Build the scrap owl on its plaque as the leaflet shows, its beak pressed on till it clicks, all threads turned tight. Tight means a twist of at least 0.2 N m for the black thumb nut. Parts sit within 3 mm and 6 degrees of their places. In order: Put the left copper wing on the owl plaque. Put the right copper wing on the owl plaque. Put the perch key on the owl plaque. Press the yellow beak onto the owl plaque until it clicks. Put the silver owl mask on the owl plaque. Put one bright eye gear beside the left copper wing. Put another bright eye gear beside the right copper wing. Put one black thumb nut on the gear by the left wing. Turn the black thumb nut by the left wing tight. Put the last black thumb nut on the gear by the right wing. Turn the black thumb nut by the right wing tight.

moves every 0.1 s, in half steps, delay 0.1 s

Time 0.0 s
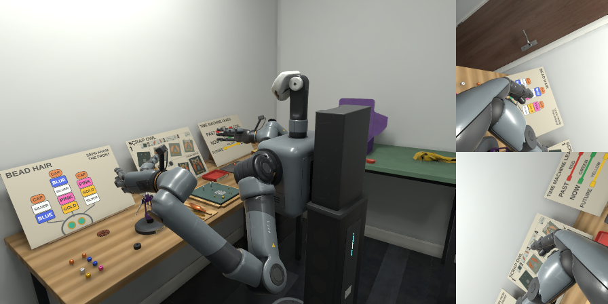C515 R494566580405485473470521593096t517487622i529606624m506607625r482607621e617615593 L432563452473491596592467522096t517513622i529394624m506393625r482393621e523630412

hold
R500496500 L500496500
R500488500e500488500 L500488500e500488500
R500478500e502476499 L500478500e502476501
R500466500e502466499 L500466500e502466501
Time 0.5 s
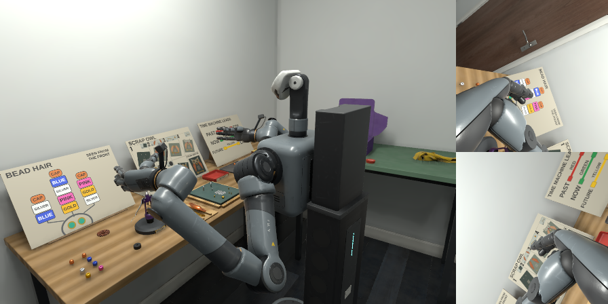C515 R494564580405485473470521593096t517487622i529606624m506607625r482607621e617614594 L432561452473491596592466522096t517513622i529394624m506393625r482393621e522629412

R500458500e498460501 L502458499e498458499
R500448500e495454506 L500448500e494454494
R500450500e495454504 L500450500e494454494
R500458500e500458500 L500458500e499458498
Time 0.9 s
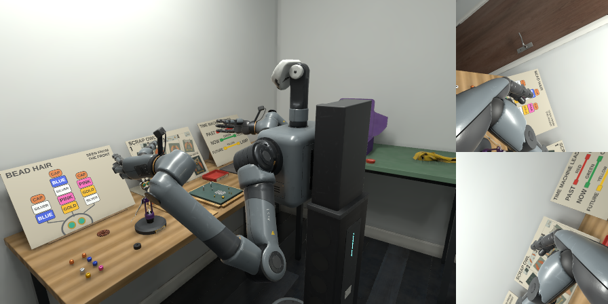C515 R494553580405485473470521593096t517487622i529606624m506607625r482607621e617605594 L432551452473491596592467522096t517513622i529394624m506393625r482393621e522620411

R500462500e502460499 L500460500e501460502
R502460499e502460499 L500460500e501460502
R500458500e500460500 L500458500e500460500
R500458500e500460500 L500458500e500458500
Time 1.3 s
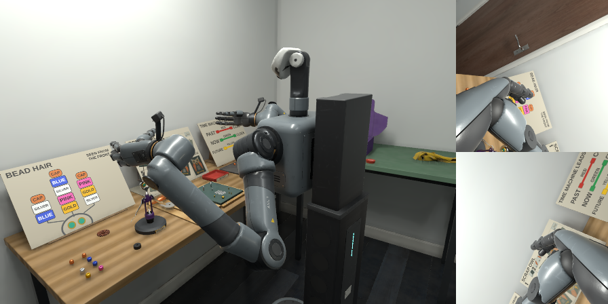C515 R494544580405485473470521593096t517487622i529606624m506607625r482607621e617596594 L432542452473491596592467522096t517513622i529394624m506393625r482393621e522611411

R500458500e500458500 L500458500e500458500
R500460500e500458500 L500460500e500460500
R500460500e500460500 L500460500e500460500
R500460500e502460499 L500460500e502460501
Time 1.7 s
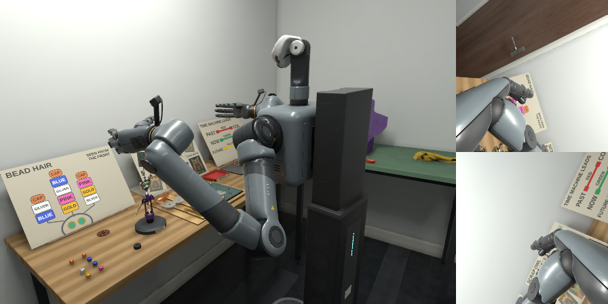C515 R494535580405485473470521593096t517487622i529606624m506607625r482607621e616587594 L432532452473491596592466522096t517513622i529394624m506393625r482393621e522601411

R500460500e502460499 L500460500e502460501
R500458500e500460500 L502458499e500460500
R500460500e500460500 L502460499e500460500
R500460500e502460499 L500460500e500460500
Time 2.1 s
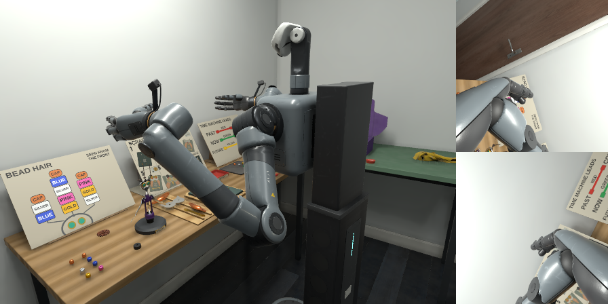C515 R494526580405485473470521593096t517487622i529606624m506607625r482607621e616578594 L432523452473491596592467522096t517513622i529394624m506393625r482393621e522592411

R500466500e505462496 L500466500e504464505
R500476500e508468493 L500476500e507470510
R502488499e506482494 L500486500e506482506
hold
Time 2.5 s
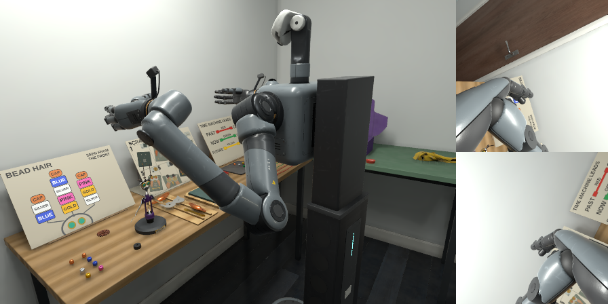C515 R494519580405485473470521593096t517487622i529606624m506607625r482607621e617570594 L432517452473491596592467522096t517513622i529394624m506393625r482393621e523584412

R500498500
hold
hold
hold
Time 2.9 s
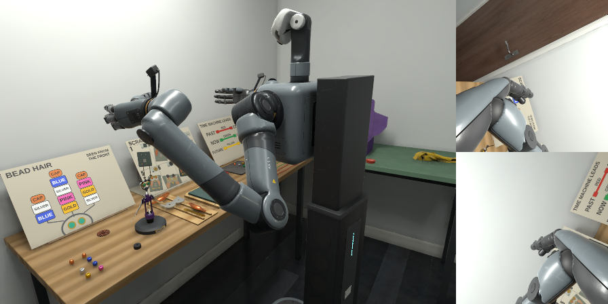C515 R494519580405485473470521593096t517487622i529606624m506607625r482607621e618569593 L432517452473491596592466522096t517513622i529394624m506393625r482393621e523584412

B504500502
B514500507
B529500514
B542501520
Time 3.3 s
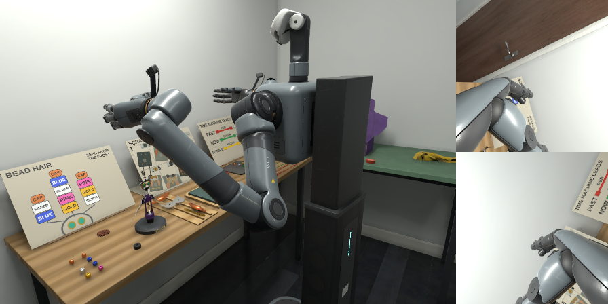C515 R492519580405484472469520593096t517487622i529606624m506607625r482607621e615569595 L431516452472491596591467523096t517513622i529394624m506393625r482393621e522584414

B551501524
B556501526
B556501525
B550501524
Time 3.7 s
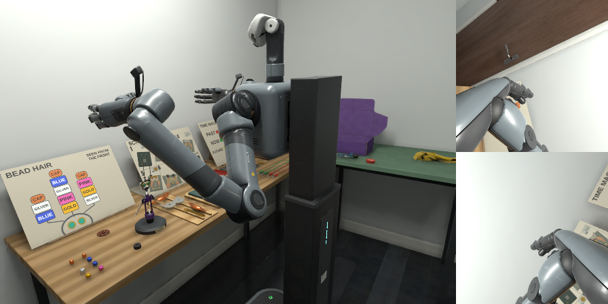C515 R467520592408485465462521590096t517487622i529606624m506607625r482607621e592569613 L416517460465491593589466530096t517513622i529394624m506393625r482393621e511584426

B540501519
B528501513
L507498496 B514500505
hold
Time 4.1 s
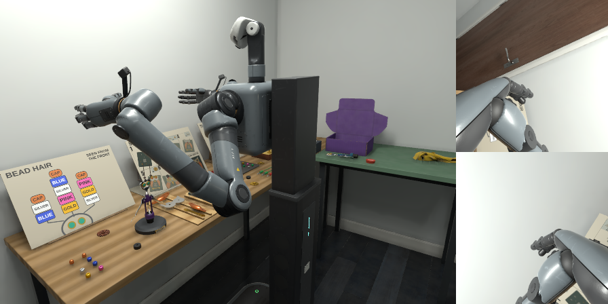C515 R449520598410485460457521588096t517487622i529606624m506607625r482607621e571569628 L406517463460491591587466535096t517513622i529394624m506393625r482393621e503584435

hold
hold
hold
hold
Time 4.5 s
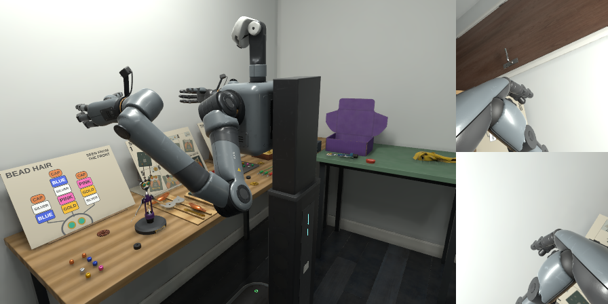C515 R451519597410485460458521588096t517487622i529606623m506607625r482607621e571569628 L407516462460491591588467535096t517513622i529394624m506393625r482393621e502584436

hold
hold
hold
hold
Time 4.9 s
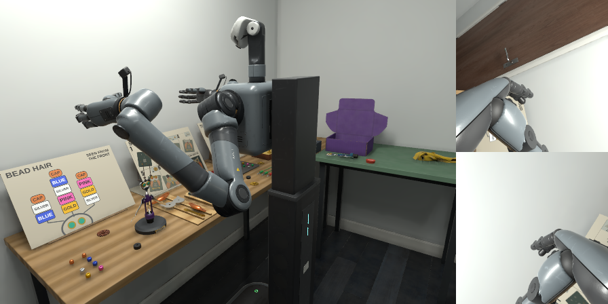C515 R451519598410485460458521588096t517487622i529606624m506607625r482607621e571569628 L407516463460491591588467535096t517513622i529394624m506393625r482393621e502584436

hold
Rm500496500
Rm500476498r501485501
Rm500449481r504457493
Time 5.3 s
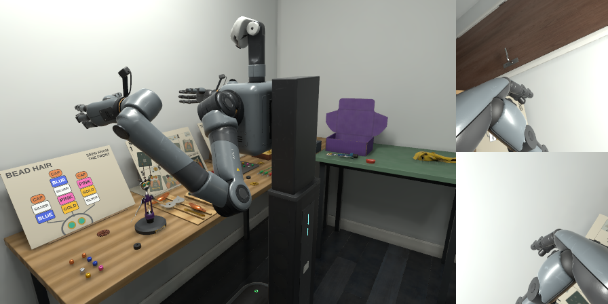C515 R451519598410485460458521588096t517487622i529606624m506605625r482607621e571569628 L407517463460491591588466535096t517513622i529394624m506393625r482393621e502584436

Ri500499500m500444457r505437466
Rm500463456r503449449
Rm500485471r501475456
Rm500497491
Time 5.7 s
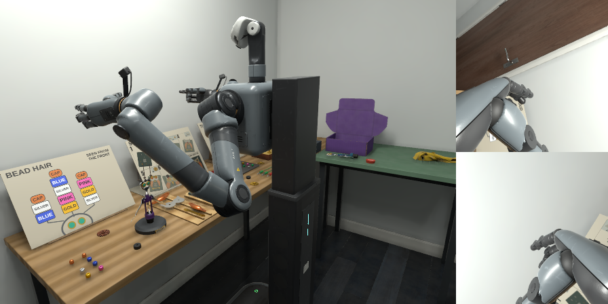C515 R451519598410485460458521588072t517487622i529605624m506546583r487541582e571569628 L407516463460491591588467535096t517513622i529394623m506393625r482393621e502584436

Rm500498495r500500491
hold
R499502496498498501500m500500497
R498508486493494498500
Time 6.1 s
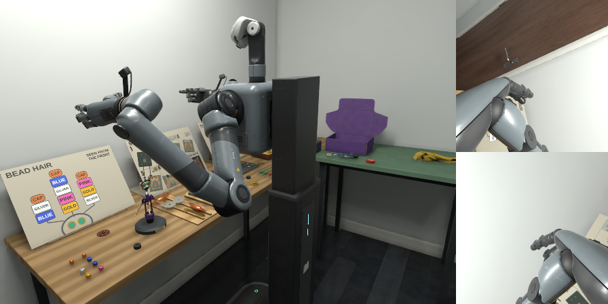C515 R451519597410485460457521588071t517487622i529605624m506544576r487540567e571569628 L407516463460491591588467535096t517513622i529394623m506393625r482393621e502584436

R498516471482486497500
R496522453472478496500e499506496
R496528439463470495500e499504498
R500532425452464494500e500508494
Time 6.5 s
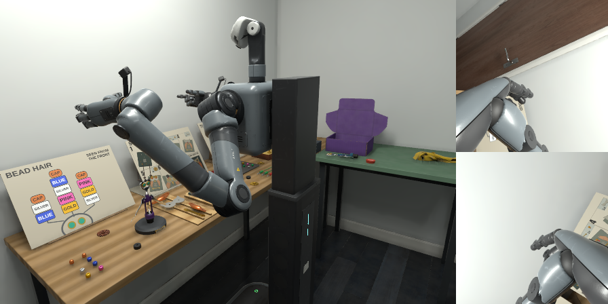C515 R450523589415479452447536577071t517487622i529605624m506544575r487540567e570570627 L407516463460491591588467535096t517513622i529394623m506393625r482393621e502584436

R506532415439460491500e501512489
R511526407427456487500e499512490
R518518407416456484500e498514488
R522512414406456478500e500516487
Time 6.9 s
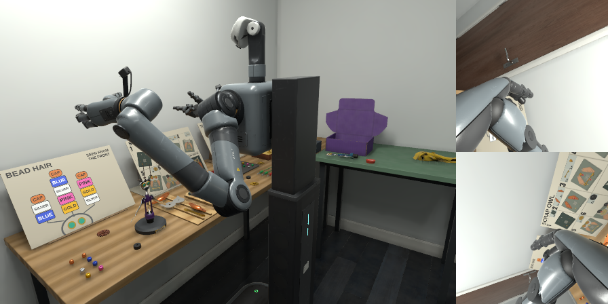C515 R452528570429458443434569531071t517487622i529605624m506544575r487540567e570573625 L407516463460491591588466535096t517513622i529394624m506393625r482393621e502584436

R523504424396456475500e500516485
R517500440388460469500e500516485
R510502457383466460500e499516484
R501510475379470453500e501518481
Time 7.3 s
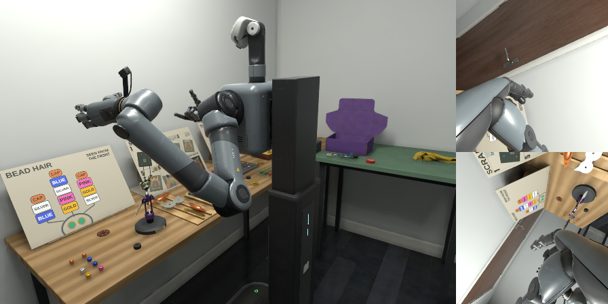C515 R457528556432434468453573450071t517487622i529605624m506544575r487540567e570578621 L407516463460491591588467535096t517513622i529394624m506393625r482393621e502584435

R488524489377476447500e500520479
R478544496380482442500e499520477
R470568499384488435500e501522475
R469594495391492429500e504522472
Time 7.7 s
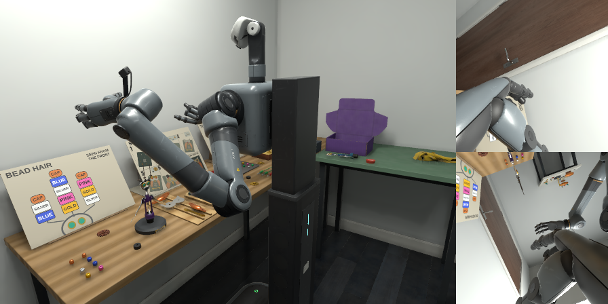C515 R452537555409459508486511402071t517487622i529605624m506544575r487540567e570581617 L407516463460491591588467535096t517513622i529394624m506393625r482393621e502584435

R475612487396496427500e504522472
R484628476406500424500
R495636464417502425500
R509638455425502426500
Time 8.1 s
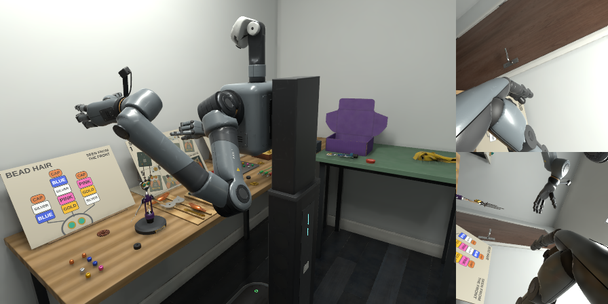C515 R447564551404525513475447419071t517487622i529605624m506544575r487540567e570586612 L407516463460491591588467535096t517513622i529394624m506393625r482393621e502584436

R524632449437502429500
R534620446449502434500
R538602447457504442500
R538584453466504450500
